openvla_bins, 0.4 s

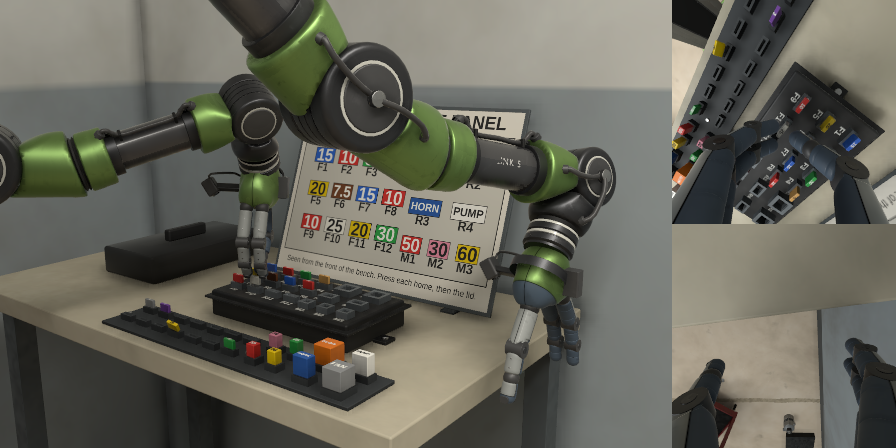R 244 176 904, 1 98 22, 66 -17 74, 126, tips 0 -75 146, 12 74 147, -12 74 147. L -115 61 1101, -4 100 9, 15 -8 99, 11, tips 0 14 145, 12 -14 147, -12 -13 146. Base. Camera 376, -1 -98 -22

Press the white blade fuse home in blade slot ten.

128 128 128 128 128 128 255 128 128 128 128 128 128 128 128 128 126 126 126 141 182 132 22 128 128 128 128 128 128 128 128 128 128 128 128
